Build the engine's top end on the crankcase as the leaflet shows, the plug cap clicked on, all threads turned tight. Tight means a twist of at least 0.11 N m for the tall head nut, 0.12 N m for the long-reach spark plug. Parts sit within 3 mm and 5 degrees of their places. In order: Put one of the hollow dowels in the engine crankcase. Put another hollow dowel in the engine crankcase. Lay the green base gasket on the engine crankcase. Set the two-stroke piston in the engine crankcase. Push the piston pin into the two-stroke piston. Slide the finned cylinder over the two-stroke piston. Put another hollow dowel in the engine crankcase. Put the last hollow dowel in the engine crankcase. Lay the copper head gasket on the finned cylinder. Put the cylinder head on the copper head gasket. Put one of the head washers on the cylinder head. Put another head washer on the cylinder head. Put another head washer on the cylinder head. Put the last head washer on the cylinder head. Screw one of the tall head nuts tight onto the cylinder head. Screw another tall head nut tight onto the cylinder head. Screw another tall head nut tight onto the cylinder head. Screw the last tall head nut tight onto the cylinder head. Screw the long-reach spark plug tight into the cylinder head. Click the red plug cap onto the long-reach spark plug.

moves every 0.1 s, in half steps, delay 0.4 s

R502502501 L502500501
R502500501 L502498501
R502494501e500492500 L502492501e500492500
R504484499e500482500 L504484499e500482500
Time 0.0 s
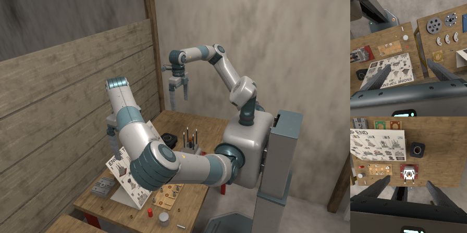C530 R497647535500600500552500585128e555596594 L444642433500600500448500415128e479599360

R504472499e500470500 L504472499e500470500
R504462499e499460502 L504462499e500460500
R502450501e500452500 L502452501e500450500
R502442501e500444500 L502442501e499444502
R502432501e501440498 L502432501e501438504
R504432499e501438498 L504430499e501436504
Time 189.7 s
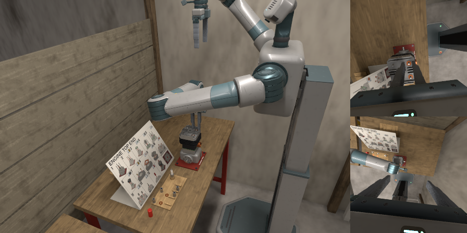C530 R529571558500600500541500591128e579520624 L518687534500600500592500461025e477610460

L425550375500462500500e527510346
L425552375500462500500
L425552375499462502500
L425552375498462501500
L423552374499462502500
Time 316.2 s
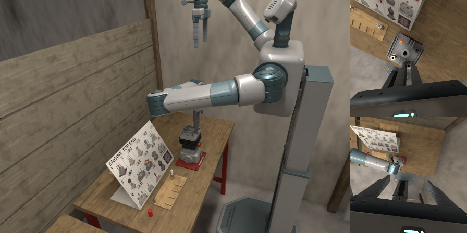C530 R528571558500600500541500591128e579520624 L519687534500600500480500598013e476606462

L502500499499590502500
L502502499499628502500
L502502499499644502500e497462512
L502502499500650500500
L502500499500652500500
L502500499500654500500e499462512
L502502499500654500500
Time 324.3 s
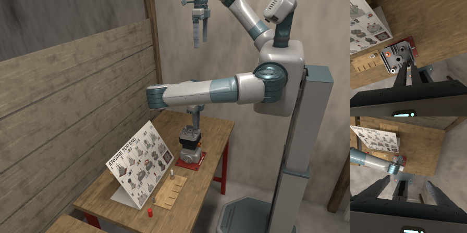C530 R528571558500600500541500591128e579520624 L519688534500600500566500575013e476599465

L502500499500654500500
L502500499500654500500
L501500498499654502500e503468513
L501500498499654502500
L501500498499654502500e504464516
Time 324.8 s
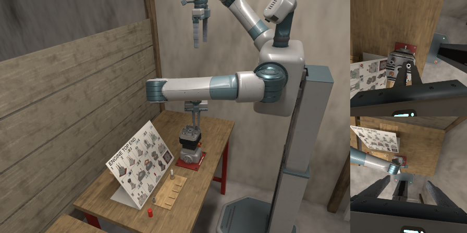C530 R528571558500600500541500591128e579520624 L519688534500600500598500482013e476593467

L501500498499654502500
L501500498499654502500
L501500498499654502500e505466518
L501500498499654502500
L501500498499654502500
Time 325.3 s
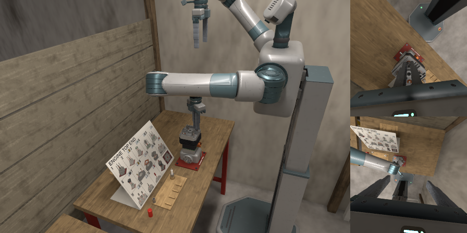C530 R529571558500600500541500591128e579520624 L519688534500600500537500407013e476587469

L501500498499654502500
L501500498499654502500e507468519
L501500498499654502500
L501500498499654502500
L501500498499646502500
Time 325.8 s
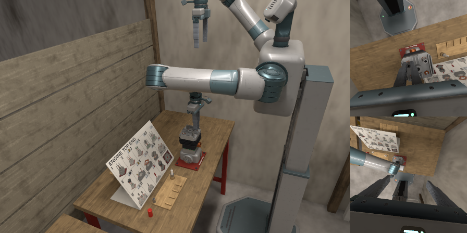C530 R529571558500600500541500591128e579520624 L519688534500600500440500420013e477581472

L501500498499608502500
L501500498499564502510
hold
hold
hold
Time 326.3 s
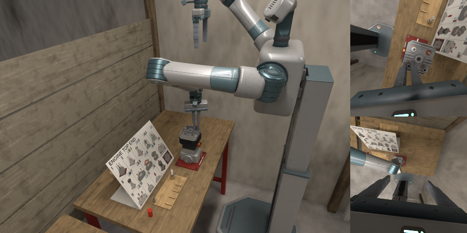C530 R529571558500600500541500591128e579520624 L519688534500600500400500509013e478576475

hold
hold
L502502499500456500500e500502500
L502502499500410500500
L502502499500372500500
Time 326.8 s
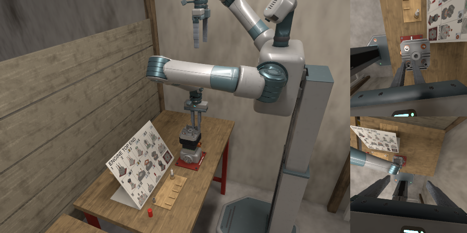C530 R528571558500600500541500591128e579520624 L519688534500600500407500536023e478575476

L502502499502354501500
L502500499502350501500e494530484
L502502499502348501500
L502500501500346500500e495522488
L502502501500346500500
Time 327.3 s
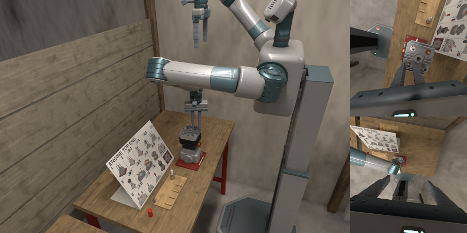C530 R529571558500600500541500591128e579520624 L519688534500600500400500493023e478576475

L502502499500346500500
L502502499502346501500
L501500498502346501500e495528482
L502500499502346501500
L502500499502346501500
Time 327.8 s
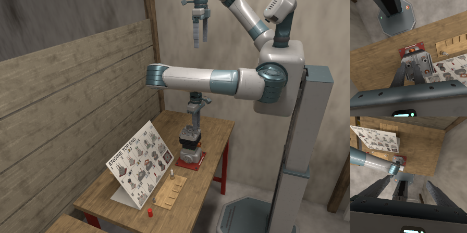C530 R529571558500600500541500591128e579520624 L519688534500600500453499412023e477581472

L502502501502346501500e497532489
L502502501502346501500
L502502501502346501500
L502502499500346500500e497530487
L502500499500346500500
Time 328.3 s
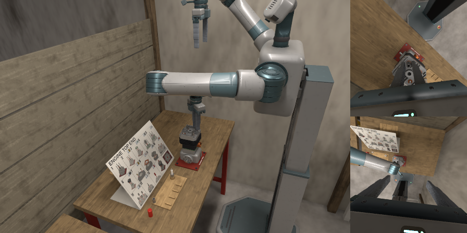C530 R529571558500600500541500591128e579520624 L519688534500600500551500414023e476587469

L501502498500346500500
L502502499502346501500e499530487
L501502498502346501500
L502500499502348501500
L502500499502348501500
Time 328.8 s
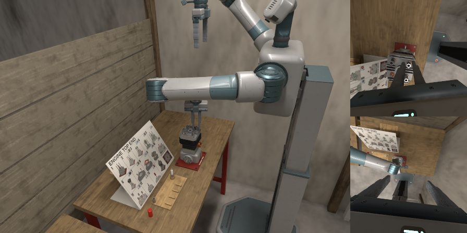C530 R528571558500600500541500591128e579520624 L519688534500600500600500498023e476593467

L502502499500346500500e501534488
L502502499500346500500
L502502501500354500500
L502502499500392500500
L502500501500436500500
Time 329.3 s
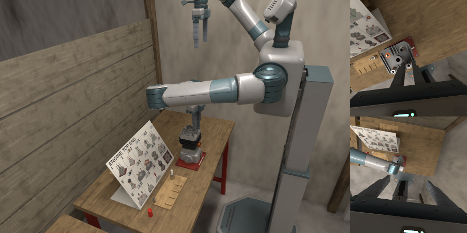C530 R529571558500600500541500591128e579520624 L519688534500600500554500584023e476600464

L501500498
hold
hold
L502502499500498500477
hold
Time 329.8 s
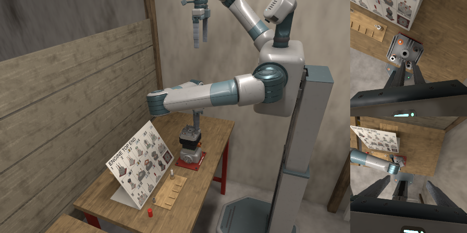C530 R528571558500600500541500591128e579520624 L519688534500600500481500598023e476606463

hold
hold
hold
hold
L502502499500544500500e498482506
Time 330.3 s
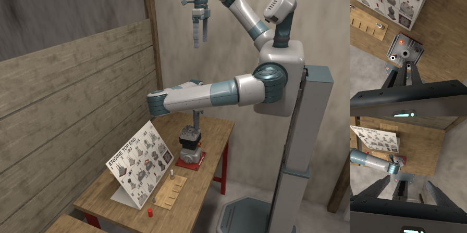C530 R528571558500600500541500591128e579520624 L519688534500600500478500598013e477606462

L502502499500588500500
L502502499500626500500
L502502499500642500500
L502502499500648500500e497466510
L502502499500650500500
L502502499500650500500
L502502499500650500500e500464515
L502502499499650502500
